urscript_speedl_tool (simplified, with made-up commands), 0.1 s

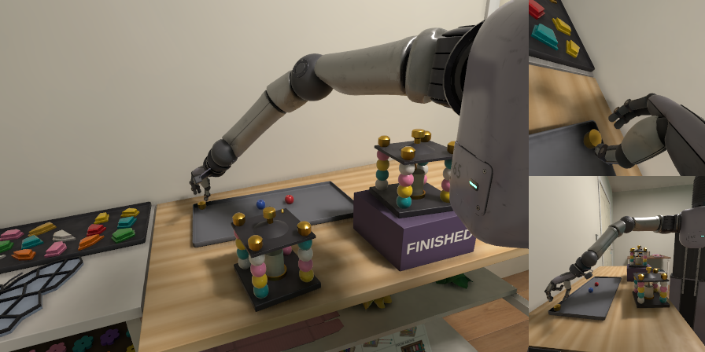R -222 364 839, -16 97 17, -67 -24 70, 33, tips 12 16 104, 20 62 105, 5 62 106, -8 34 56. Base. Camera 1239, -3 36 93, 100 9 0

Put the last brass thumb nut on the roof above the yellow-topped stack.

speedl(in_tool([0.004, -0.005, 0.065, -0.01, -0.01, 0.09]), a=5)
rq_move(152)
set_thumb([0.000, 0.000, 0.000])
set_index([0.000, 0.000, 0.000])
set_middle([0.000, 0.000, 0.000])
set_ring([0.000, 0.000, 0.000])
set_base([0.000, 0.000, 0.00])
